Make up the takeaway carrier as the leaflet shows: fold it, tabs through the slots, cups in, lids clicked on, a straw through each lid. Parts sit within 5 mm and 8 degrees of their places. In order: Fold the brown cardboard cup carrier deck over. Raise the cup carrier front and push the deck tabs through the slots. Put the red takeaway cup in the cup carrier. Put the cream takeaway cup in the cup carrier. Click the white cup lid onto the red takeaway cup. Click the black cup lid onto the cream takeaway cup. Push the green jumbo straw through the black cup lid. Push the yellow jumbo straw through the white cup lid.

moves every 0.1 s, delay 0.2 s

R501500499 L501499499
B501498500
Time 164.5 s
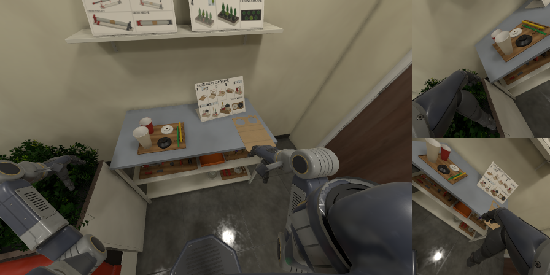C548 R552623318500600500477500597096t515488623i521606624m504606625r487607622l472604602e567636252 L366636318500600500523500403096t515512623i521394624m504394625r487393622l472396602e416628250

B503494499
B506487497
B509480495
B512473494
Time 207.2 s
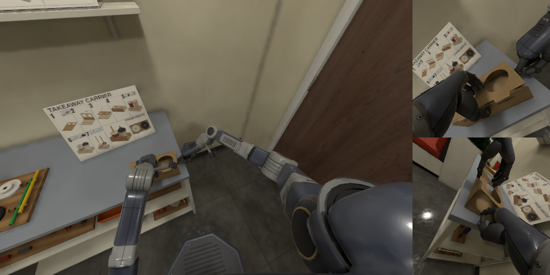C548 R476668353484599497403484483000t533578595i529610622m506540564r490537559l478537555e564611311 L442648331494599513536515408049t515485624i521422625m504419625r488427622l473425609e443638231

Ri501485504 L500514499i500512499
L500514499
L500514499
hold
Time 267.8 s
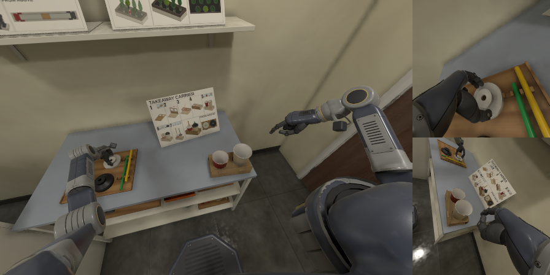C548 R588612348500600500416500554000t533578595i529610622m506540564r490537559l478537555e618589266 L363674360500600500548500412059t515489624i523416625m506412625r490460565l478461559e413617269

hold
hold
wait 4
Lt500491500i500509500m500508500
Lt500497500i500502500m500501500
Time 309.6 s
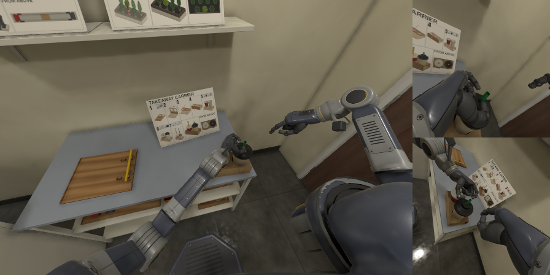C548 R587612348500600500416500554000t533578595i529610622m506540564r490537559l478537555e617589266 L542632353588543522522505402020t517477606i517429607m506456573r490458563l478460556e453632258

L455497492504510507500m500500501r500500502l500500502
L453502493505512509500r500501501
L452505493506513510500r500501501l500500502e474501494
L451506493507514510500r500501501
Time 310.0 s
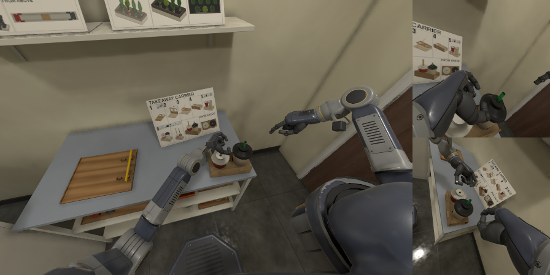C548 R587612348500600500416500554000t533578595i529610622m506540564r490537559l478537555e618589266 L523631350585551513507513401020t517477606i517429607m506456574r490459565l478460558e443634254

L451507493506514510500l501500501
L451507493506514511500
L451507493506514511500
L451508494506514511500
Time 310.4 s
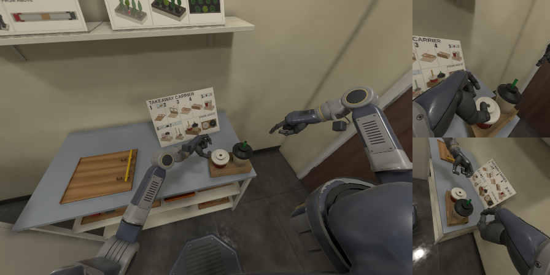C548 R588612348500600500416500554000t533578595i529610622m506540564r490537559l478537555e618589266 L502634347578563502485522404020t517477606i517429607m506456574r490460566l479460559e435634251

L451508494506514511500l500501500
L451508494506514511500
L451508493506514511500
L451508493506514511500
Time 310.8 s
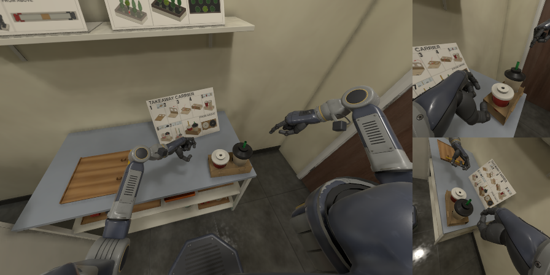C548 R588612348500600500416500554000t533578595i529610622m506540564r490537559l478537555e618589266 L481638345566574494462527411020t517477606i517429607m506456574r490460566l479461559e429633252

L452507493505514510500
L452507493505514510500
L452508493506514511500
L452508493506513511500
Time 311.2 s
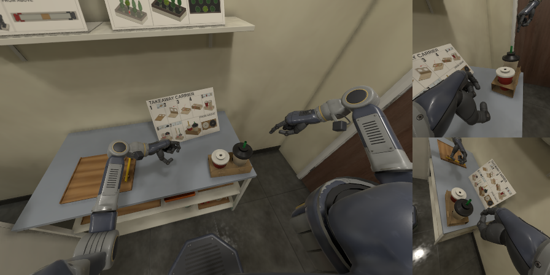C548 R588612348500600500416500554000t533578595i529610622m506540564r490537559l478537555e618589266 L460642342552584489441526424020t517477606i517429607m506456574r490460566l479461559e421629256

L453508492506513511500e477486508
L453508492506514511500
L452508492506514511500
L453508492506513511500
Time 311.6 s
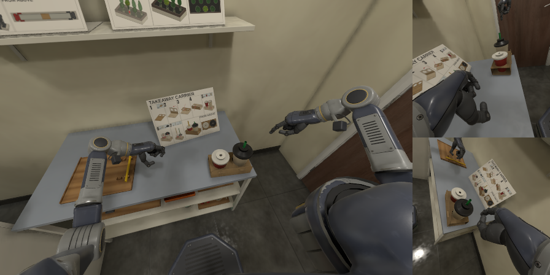C548 R588612348500600500416500554000t533578595i529610622m506540564r490537559l478537555e618589266 L439646339535593488423522440020t517477606i517429607m506456574r490460566l479461559e412623259

L453508492506513511500
L453508492506513511500
L453508492506514510500
L453509491506514510500
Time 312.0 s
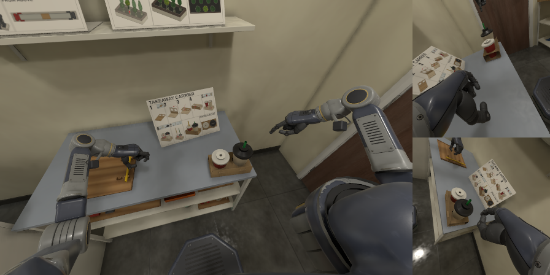C548 R588612348500600500416500554000t533578595i529610622m506540564r490537559l478537555e618589266 L418650336518598492410513458020t517477606i517429607m506456574r490460566l479461559e405617261

L454508492506513511500
L462506493505510509500
L474504495503507506500
L486502496502504504500
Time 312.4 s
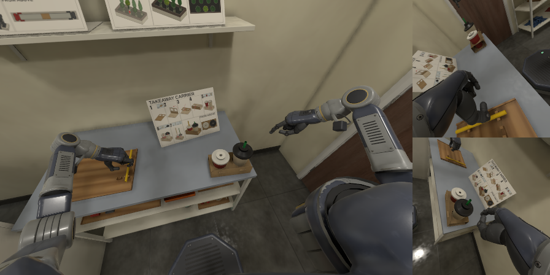C548 R588612348500600500416500554000t533578595i529610622m506540564r490537559l478537555e618589266 L398654334503600499403503477020t517477606i517429607m506456574r490460566l479461559e399611263

L496500498
hold
hold
hold
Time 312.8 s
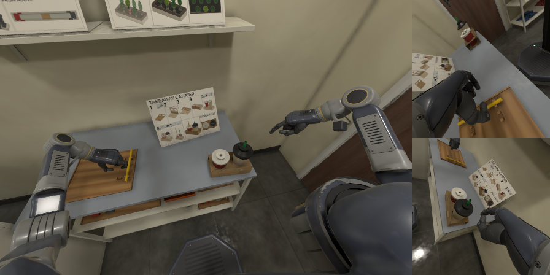C548 R588612348500600500416500554000t533578595i529610622m506540564r490537559l478537555e618589266 L394654333500600500402500480020t517477606i517429607m506456574r490460566l479461559e397610263

hold
L501500500
hold
hold
hold
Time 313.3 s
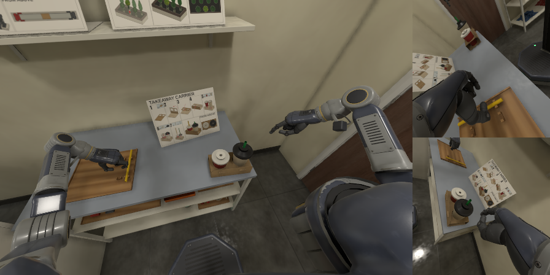C548 R588612348500600500416500554000t533578595i529610622m506540564r490537559l478537555e618589266 L395655334500600500402500480020t517477606i517429607m506456574r490460566l479461559e398610263

Lt500501501i500499502
Lt500506509i498492511
Lt502517516i498480516
Lt499528515i499474513
Lt500527507i500480505
Lt498517500i501488499
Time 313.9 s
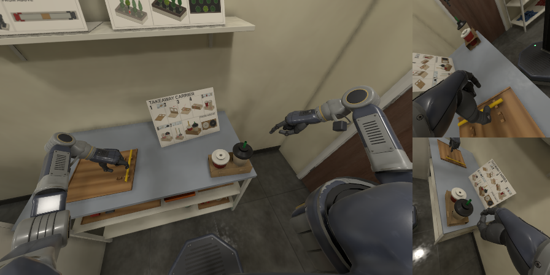C548 R588612348500600500416500554000t533578595i529610622m506540564r490537559l478537555e618589266 L395655334500600500402500480049t518495623i514406625m506456574r490460566l479461559e398610263

Lt498507499
hold
Lt499500500
L500503499t500490502i500508502e498497500
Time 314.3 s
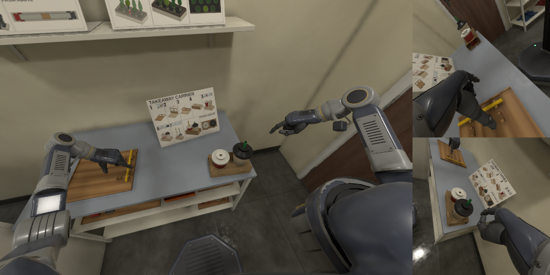C548 R588612348500600500416500554000t533578595i529610622m506540564r490537559l478537555e618589266 L395655334500600500402500480072t515513623i515395624m506456574r490460566l479461559e398610263

L501509498t500485502i500511502
L501516497i500512501
L501522497t500490500i500511500
L501523497t500491499i500510499
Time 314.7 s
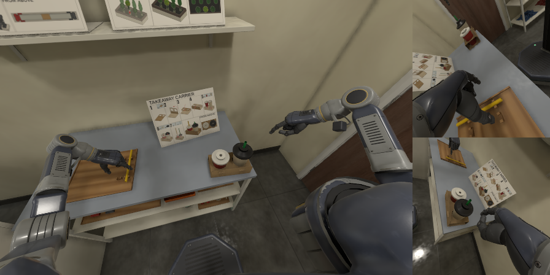C548 R588612348500600500416500554000t533578595i529610622m506540564r490537559l478537555e618589266 L395659333500600500402500480052t515499625i515406626m506456574r490460566l479461559e398610262

L501521497t500490500i500511500
L500519498t500489500i500512500
L500517498t500489500i500512500
L500515498t500491500i500512500
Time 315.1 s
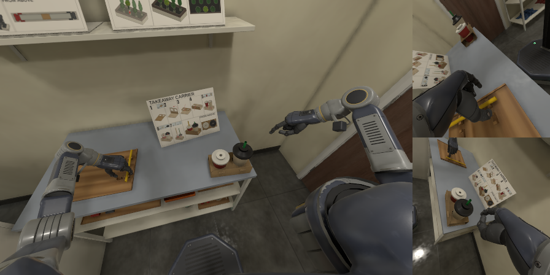C548 R588612348500600500416500554000t533578595i529610622m506540564r490537559l478537555e618589266 L395668333500600500402500480033t515487625i515421626m506456574r490460566l479461559e400612263

L500514499t500491500i500507500
L500511499t500491500i500505500
L500508499t500499499i500504499
L500505499t500495498i500509498m500500498r500500499l500499499
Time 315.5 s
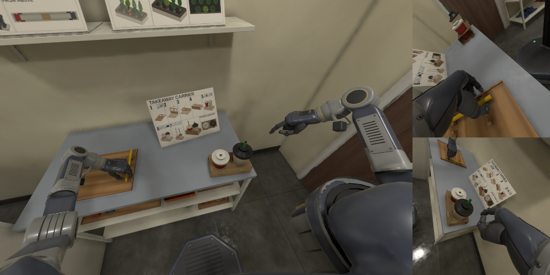C548 R588612348500600500416500554000t533578595i529610622m506540564r490537559l478537555e618589266 L395675333500600500402500480016t515475625i516432626m506456574r490460566l479461559e401612264

Lt500498500i500501500m499500500r499500500l500499500
Lt500493499i500503499m500500499r500500499l500500499
Lt500490498i501506498m500500497r500500497l500500497
Lt500489497i501510497l501500497
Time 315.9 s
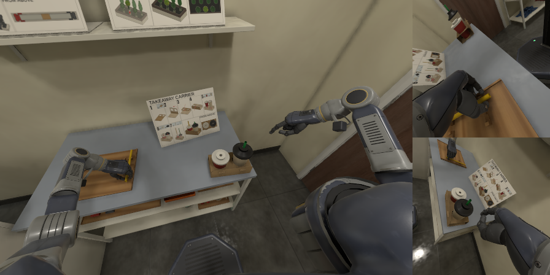C548 R588612348500600500416500554000t533578595i529610622m506540564r490537559l478537555e618589266 L395676333500600500402500480009t516471624i516437625m506456573r490460565l478461559e401612264

Lt500494498i500504499m500500497r500500497l501499497
Li500503500m500500497r500500497l501499498
Lt500495499i500504499m500500497l500500498
L500498499i501505499m500500497r500500497l500500498
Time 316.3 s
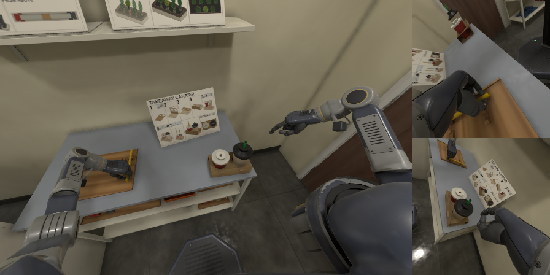C548 R588612348500600500416500554000t533578595i529610622m506540564r490537559l478537555e618589266 L395676333500600500402500480001t515465622i516442623m506456569r490460561l479460555e401612264

L501494499t501494499i501505499m500500497l500500498
L502487499499500499500t501493499i501506499m500500497r500499497l500499498
L507480500498499498500t501492498i501507498l500499498
L513473502496497496500t500492498i501508497m500499498
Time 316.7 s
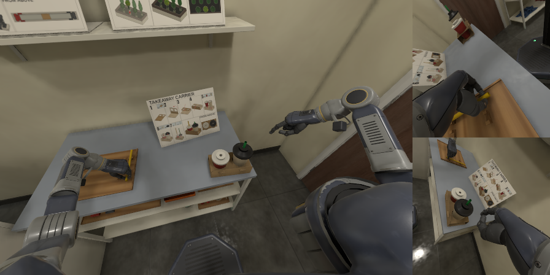C548 R588612348500600500416500554000t533578595i529610622m506540564r490537559l478537555e618589266 L396673332500600499402500480000t516465623i516442624m506456565r490460558l479460553e401612264

L522470503494495494500t500491498i501509497r499499499l500499499
L530469505492493491500
L536471506490492489500t501490497r500498499e504498509
L538473507489492489500i502510497
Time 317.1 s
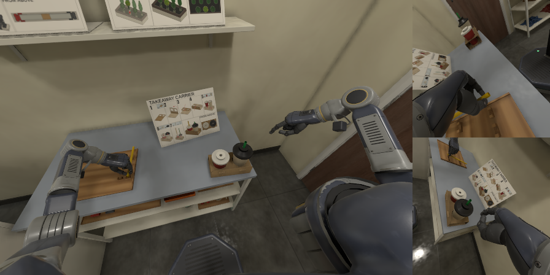C548 R588612348500600500416500554000t533578595i529610622m506540564r490537559l478537555e618589266 L405661334509599492404507473000t515464624i516443624m507455563r490458556l478458551e402613265

L539474507489492489500
L539475507489491488500
L539475507489491488500
L539475506489491488500
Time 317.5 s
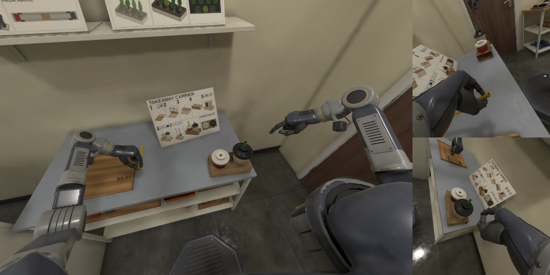C548 R588612348500600500416500554000t533578595i529610622m506540564r490537559l478537555e618589266 L423649337527594477410516459000t515464623i517443625m507455563r490457556l478458551e405613268

L539475506489491489500
L539475506489491489500
L540475506489491488500e511505504
L539476506489491488500
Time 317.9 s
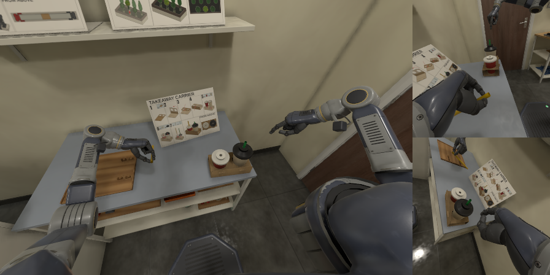C548 R588612348500600500416500554000t533578595i529610622m506540564r490537559l478537555e618589266 L441638340546583467420522444000t515464623i517443625m507455563r490457556l478458551e411615271

L539476506489491488500
L539475506489491488500
L539475505489491488500
L539476505489491488500t502490497i501511496
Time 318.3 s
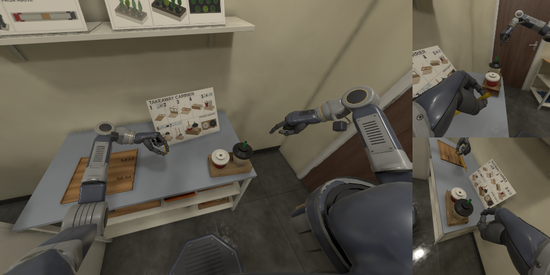C548 R588612348500600500416500554000t533578595i529610622m506540564r490537559l478537555e618589266 L459627342564567462432524431000t515464623i517443625m507455563r490457556l478458551e417618272

L539476505489491489500
L539476505489491489500
L540476505489491488500
L540476505489491488500e513507497
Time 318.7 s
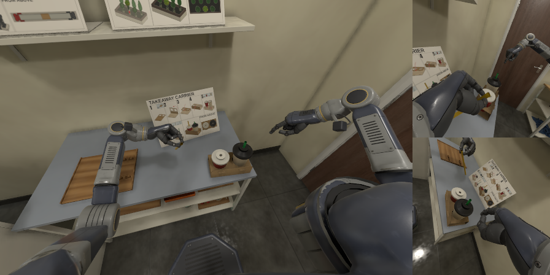C548 R588612348500600500416500554000t533578595i529610622m506540564r490537559l478537555e618589266 L477616345578549461446521419000t515464624i516443625m507455563r490457556l478458551e424622271

L539476504489490488500
L539476504489490488500
L540476504489491488500
L540476504489491489500
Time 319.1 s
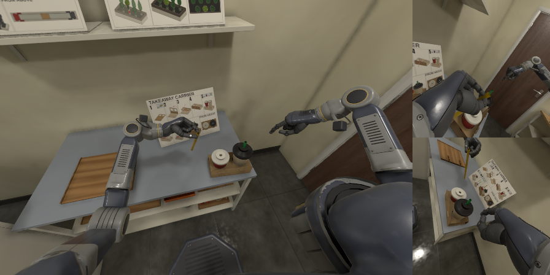C548 R588612348500600500416500554000t533578595i529610622m506540564r490537559l478537555e618589266 L495604348590527466461515409000t515464624i516443625m507455563r490457556l478458551e430625270

L540480504489491489500
L540484504489491488500
L532493503491492490500
L519505501495495494500
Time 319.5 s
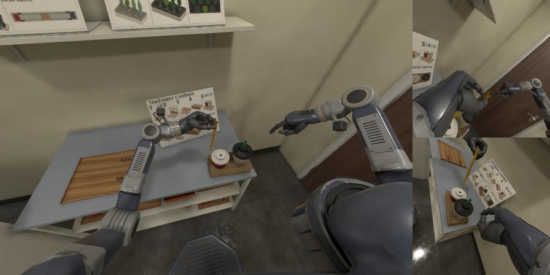C548 R588612348500600500416500554000t533578595i529610622m506540564r490537559l478537555e618589266 L513595350597506475475504403000t515464624i516443625m507455563r490457556l478458551e437626269

L508509500498498498500
L501507499499499499500
L499505498
L499503498
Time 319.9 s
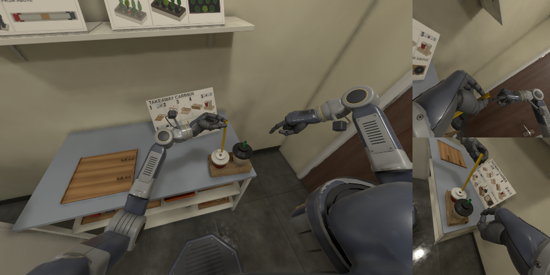C548 R587612348500600500416500554000t533578595i529610622m506540564r490537559l478537555e618589266 L519597351598500480480500402000t515464624i516443625m507455563r490457556l478458551e440628267

L500501499
L500501499
L499501498
hold
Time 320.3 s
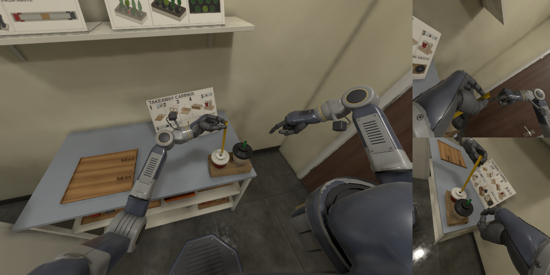C548 R588612348500600500416500554000t533578595i529610622m506540564r490537559l478537555e618589266 L519598351598500480480500402000t515464624i516443625m507455563r490457556l478458551e440628267

hold
hold
L499500499
hold
L498500498
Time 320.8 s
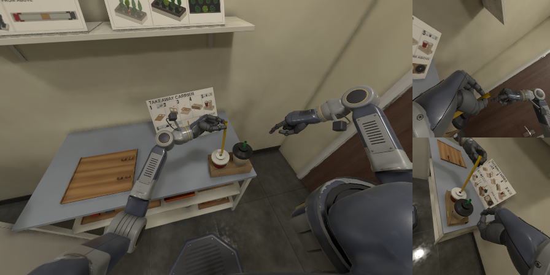C548 R588612348500600500416500554000t533578595i529610622m506540564r490537559l478537555e618589266 L519599351598500480480500402000t515464624i516443625m507455563r490457556l478458551e440628266

L495500497
L495503496
L497508497
L499509498
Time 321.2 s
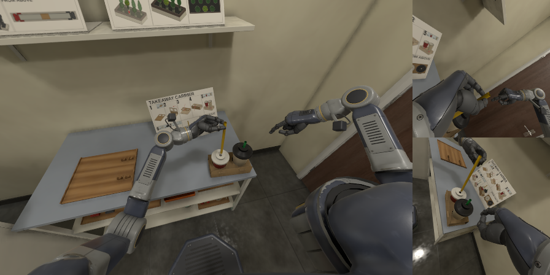C548 R587612348500600500416500554000t533578595i529610622m506540564r490537559l478537555e618589266 L518600351598500480480500402000t515464624i516443625m507455563r490457556l478458551e440629265

L499505499
hold
hold
hold
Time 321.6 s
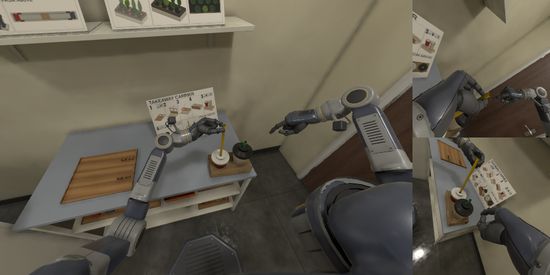C548 R588612348500600500416500554000t533578595i529610622m506540564r490537559l478537555e618589266 L517602351598500480480500402000t515464624i516443625m507455563r490457556l478458551e440629265

hold
hold
L499498498
L498498498
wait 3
